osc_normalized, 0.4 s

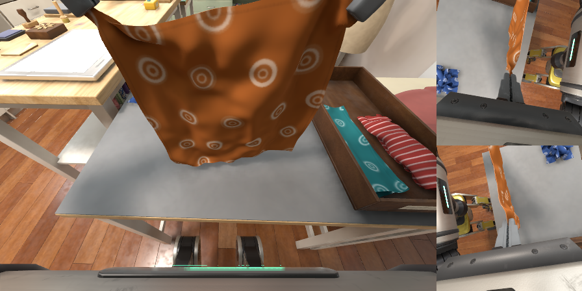R 307 -134 319, 1 44 -90, 100 -2 0, 2. L 312 131 322, -1 -42 -91, -100 2 0, 2. Base. Head 0 53. Camera 114 0 352, 61 0 -80, 0 -100 0

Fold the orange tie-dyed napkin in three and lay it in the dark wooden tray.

[-0.007, -0.012, 0.017, -0.028, 0.008, 0.001, 1.00, -0.013, -0.002, -0.003, 0.000, 0.000, 0.000, 0.90, 0.000, 0.000, 0.000, 0.000, 0.000]
